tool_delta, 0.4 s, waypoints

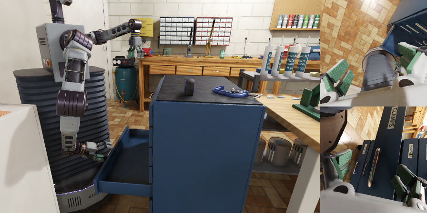R -328 661 990, 74 45 50, 54 -84 -4, 104. L -183 105 1406, 0 100 0, 64 0 -77, 112. Camera 1091, 1 33 94, 100 -2 0

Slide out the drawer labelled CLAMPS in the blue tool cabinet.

R498516460499499500501 L500500500500500500500
